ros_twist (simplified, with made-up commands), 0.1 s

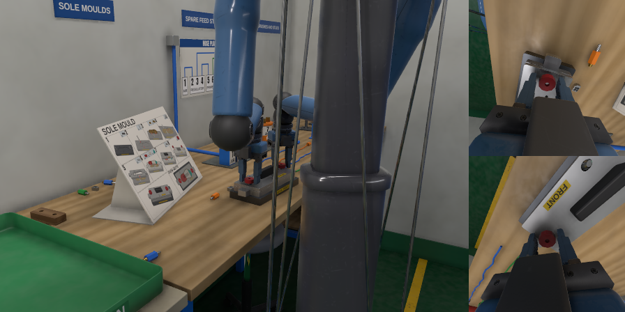R 461 52 69, 1 0 -100, -28 96 0, 40. L 298 173 71, 0 0 -100, 49 87 1, 40. Base. Camera -899 240 477, 96 -1 -27, -1 -100 1

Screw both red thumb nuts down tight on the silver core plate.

right_twist: {linear: {x: -0.004, y: -0.001, z: 0.002}, angular: {x: 0.00, y: 0.00, z: -0.03}}
right_gripper: {position: 0.018}
left_twist: {linear: {x: 0.000, y: 0.000, z: 0.000}, angular: {x: 0.00, y: 0.00, z: -0.04}}
left_gripper: {position: 0.018}
cmd_vel: {linear: {x: 0.000, y: 0.000}, angular: {z: 0.00}}
